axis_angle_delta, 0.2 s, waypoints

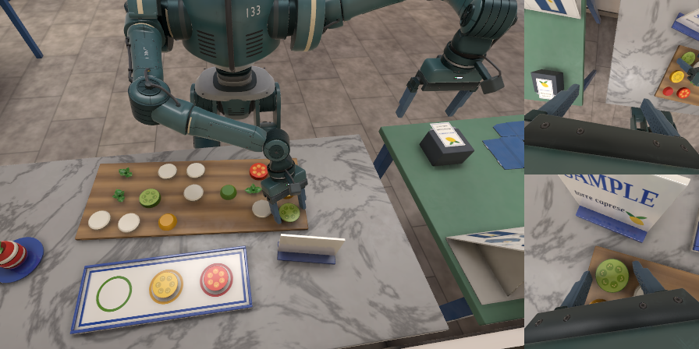R 513 145 899, 37 21 -91, 48 -88 -1, 73. L 400 448 1149, 0 0 -100, 0 -100 0, 110. Base. Camera 870 27 1585, -57 6 -82, 6 100 3

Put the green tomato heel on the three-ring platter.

right position: -0.2 0.0 -0.6; rotation: -0.96 0.22 0.15 0.3
left position: 0.0 0.0 0.0
base: 0.0 0.0 0.0
